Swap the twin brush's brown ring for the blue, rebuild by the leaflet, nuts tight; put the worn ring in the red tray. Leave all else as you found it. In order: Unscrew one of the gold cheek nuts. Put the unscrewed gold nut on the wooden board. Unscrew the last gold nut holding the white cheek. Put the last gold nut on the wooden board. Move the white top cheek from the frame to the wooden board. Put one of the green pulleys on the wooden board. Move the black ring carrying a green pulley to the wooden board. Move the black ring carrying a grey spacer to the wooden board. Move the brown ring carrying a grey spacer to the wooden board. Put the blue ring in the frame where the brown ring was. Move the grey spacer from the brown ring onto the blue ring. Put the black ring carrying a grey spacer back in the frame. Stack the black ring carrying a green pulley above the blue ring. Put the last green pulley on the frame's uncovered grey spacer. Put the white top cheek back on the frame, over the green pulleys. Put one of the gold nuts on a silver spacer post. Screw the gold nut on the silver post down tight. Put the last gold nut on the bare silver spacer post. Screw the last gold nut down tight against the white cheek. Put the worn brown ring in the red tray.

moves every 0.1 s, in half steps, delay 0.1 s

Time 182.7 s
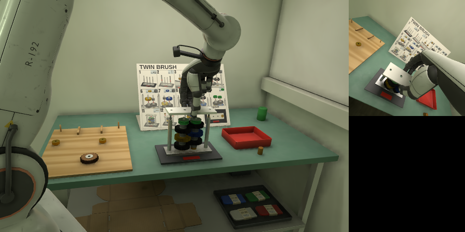C521 R519571456500600500477500597051t521531676i534602678m509603678r486561579l469560572e463474355

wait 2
R499498499
R497500500500502500500
R497502500
R499506499500502500500
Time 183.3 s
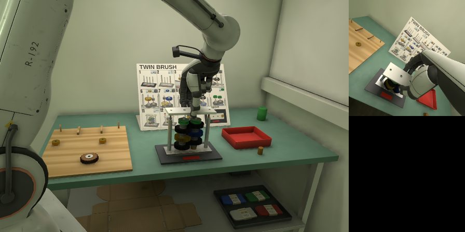C521 R519572456500600500477500597051t521531676i534602678m509603678r486561579l469560572e463474355

R500508497
R500508497
R499506499501500499500
R499508499
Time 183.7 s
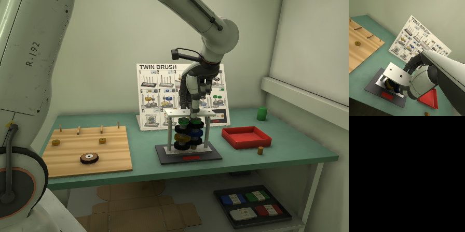C521 R519574456499600500478500598051t521531676i534602678m509603678r486561579l469560572e463474356

R497508497
R500508497
R500508497i499491499m500491497
R500508497
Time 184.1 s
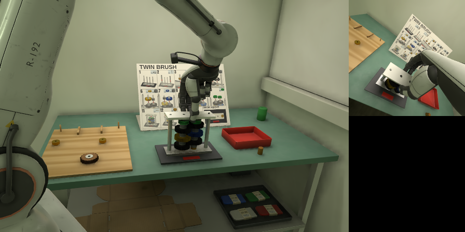C521 R519576456500600500478500598051t521531676i534602678m509603678r486561579l469560572e464474356

R497508497
R497508497
R499504499
R500498497
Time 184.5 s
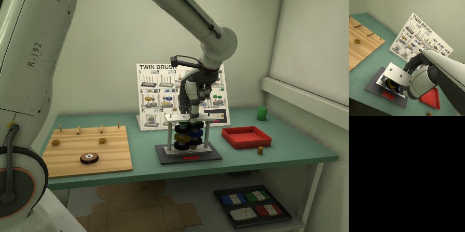C521 R519578456500600500478500598050t521531676i534602678m509603677r486561579l469560572e464475356

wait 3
R499498499
hold
Rt501512498i500494499m500494498
Rt500503500i500499500m500499500
R500496497t500499500i500501500m500501500
Rt500499500i500502500m500501500
Rt500498500i500502500m500502500
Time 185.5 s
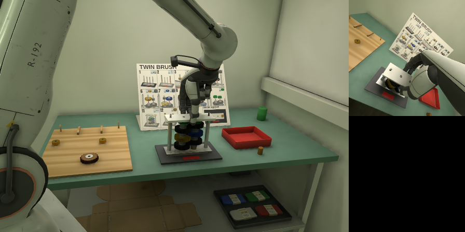C521 R519578456500600500478500598054t521529677i534604678m509604678r486561579l469560572e464475356

Rt500498500i500502500m500502500
Rt500493500i500507500m500507500r500499502l500499502
Rt500494500i500506500m500505500r500495505l501496504
Rm500504500r500499507l500498506
R499494499t500506500i500495500m500496500r500498512l501497511
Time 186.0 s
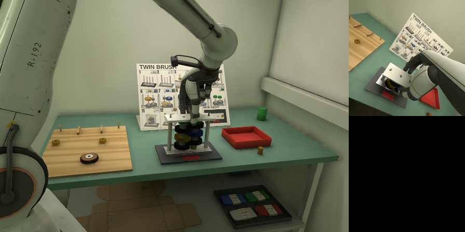C521 R519578456500600500478500598066t521523677i534610678m509610678r486559582l469558574e464475356

R499476499t500512500i500488500m500490500
R494456497t500502500i500498500m500497500
R482440498500498500500t500506499i499498499m500498499r500500501l501501500
R460438502500494500500t500501500i500496500m500498500r500500501l501500500
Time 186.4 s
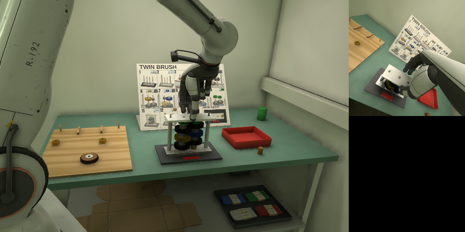C521 R518573456500600500478500598051t521531677i534602678m509603678r486557593l469555585e463474355

R432462506500488500500t500503500i500495500m500496500
R411494510499484501500t500502501i500496501m500496501
R403516511499484501500t500501500i500499500m499500500
R402528509500484500500t501509499i499495499m500496499r500500497l500501498
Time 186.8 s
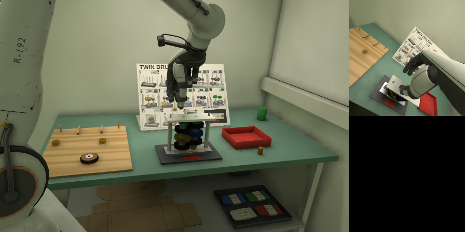C521 R505565458500600500471500596047t521532677i534600678m509601678r486557594l470555585e456471352

R406536508500484500500t500502500i500499500m500498500r499500500l500501500
R405542510500484503500t500506499i500497499m500497499r500500499l500500499
R408544510501484501500t499497501i501502501m500500501r500500501l500500501
R409544508501484501500i500502500
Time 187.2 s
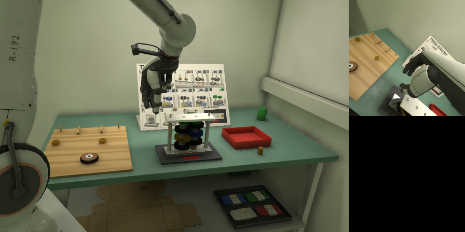C521 R484573461500600499459501591040t522537676i533597678m509599677r486557593l470556584e451470351

R409544508501484501500
R411546507501484501500t500499500
R413548507501486501500
R412550508503486503500
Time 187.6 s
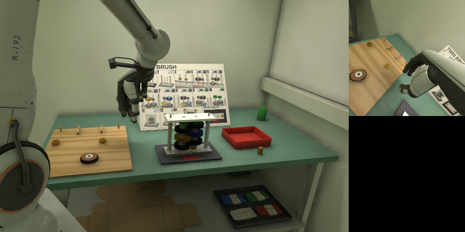C521 R464583463501600499448501586043t521535677i533599678m509599678r486557593l470556584e449470353

R415552508503486503500
R419554507501486501500
R436560505501490501500
R459554503501494501500
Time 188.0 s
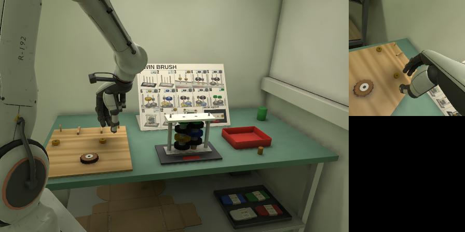C521 R445595465501600499439501579043t521535677i533599678m509599678r486557593l470556584e447472360

R482532501503496503500
hold
hold
hold
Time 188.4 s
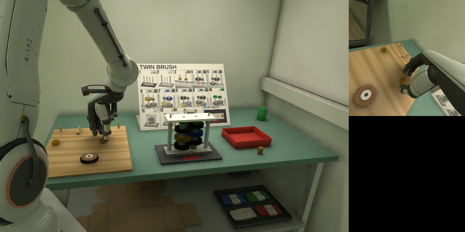C521 R440603466500600500437500577043t521535677i533599678m509599678r486557593l470556584e447474364

hold
R501502499t500501500m500499500
R501512499t500505500i500495500m500495500
R501520501
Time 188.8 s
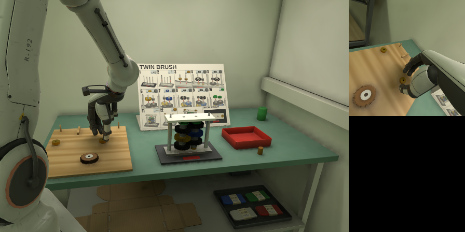C521 R440603466500600500437500577043t521535677i533599678m509599678r486557593l470556584e447474365

R500522500
R501516499t501505499m500497499l500500499
R500508497t501500500m500499500l501500500
Rt500499500
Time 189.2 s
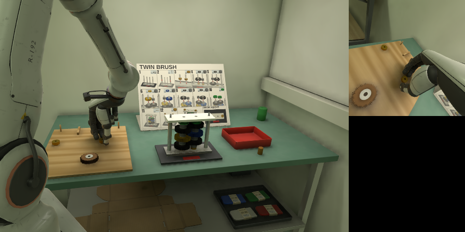C521 R440607466500600500437500577032t521540677i533594678m509594678r486557593l470556584e447475368

Rm500501500
hold
Rt500503500i500498500m500497500
R500500497t500509500i500492500m500491500
Rt500508500i500492500m500493500
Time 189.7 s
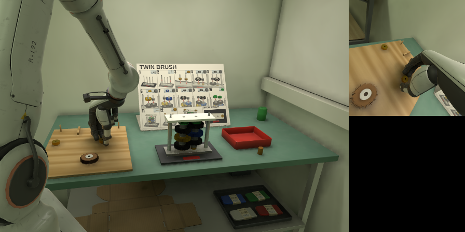C521 R440608466500600500437500577032t522540677i533594678m509593678r486557593l470556584e447475368

Rt500504499i500498499m500499499r500500499l500500499
Rt500508497i500498499m500498498r500500496l500500497
Rt501513496i499496498m500495497l500500496
Rm500493498r500500496l501501496
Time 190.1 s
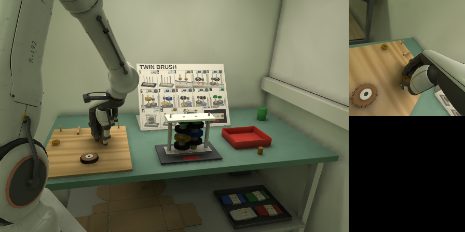C521 R440608466500600500437500577021t522546676i533588677m509589677r486557592l470556583e447476368

Rt500509498i499495499r500500496l501501496
R501494499r500500496
R503486497t500507498i500496499m499495498r500501496l500501497
R517462495t500508498r500501496l500501497
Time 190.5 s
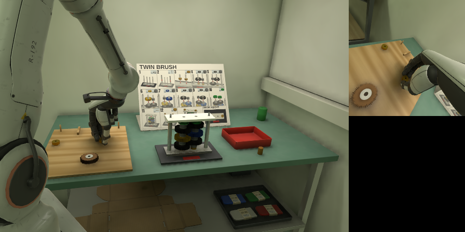C521 R440608466500600500437500577018t522548676i533587677m509588678r486557587l470557578e447475368

R533440491500498500500r499501496l500501497
R556428486500496500500t500507498i499498499m500496498r499501496l500501497
R570434481499496499500t500508498l500501497
R580436480497496500500t500510497i499497499m500495498r500502498l500501498
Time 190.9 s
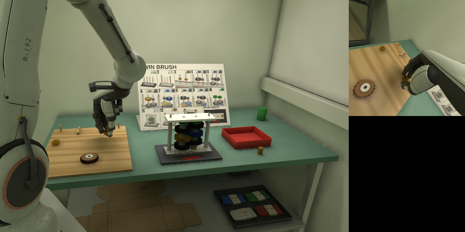C521 R446597465500600501436499576018t522547676i534586677m508588677r486558582l470558574e448473361

R581438481497494500500i499496499
R584438482497494500500t500510497i499495499m500494498r500502499
R583440480497494500500r499502499
R584440479499494499500
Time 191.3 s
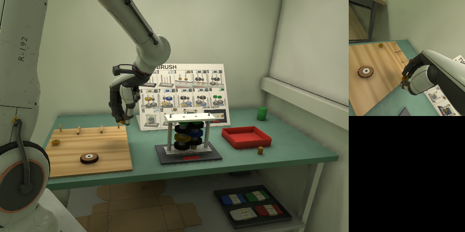C521 R463584461500600501433499574018t522548676i533587677m508588677r486560580l469559573e451472357

R584442479499494499500
R587444479497494500500
R587450479497494500500
R591456478497494500500
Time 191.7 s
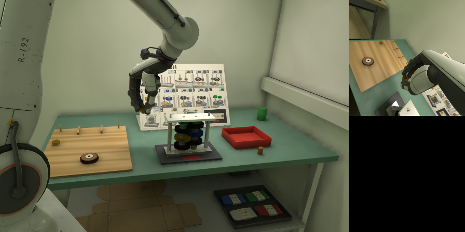C521 R481572457499600501429499571018t522548676i533586677m509588677r485561580l469559572e455472356

R588468477497494500500
R569494482
R549516487499498499500
R526522492
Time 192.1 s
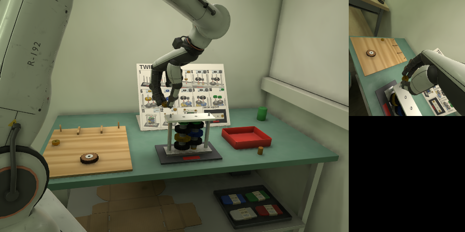C521 R499566453499600501427499568018t522548676i533586677m509588677r485561580l469559572e463475358

R507514496t500506499i500497499m500496499
Rt500507498m500495498
R499500499t500506498m500496498
R500498497499500499500
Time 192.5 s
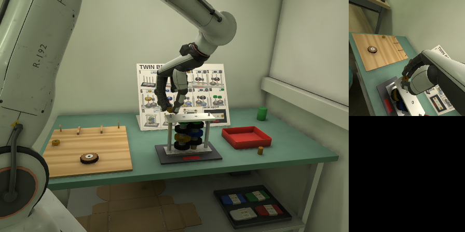C521 R502569452499600500426499567018t521547676i533586677m509588678r485561580l469559572e465476360

Rm500496499
hold
hold
R500500497
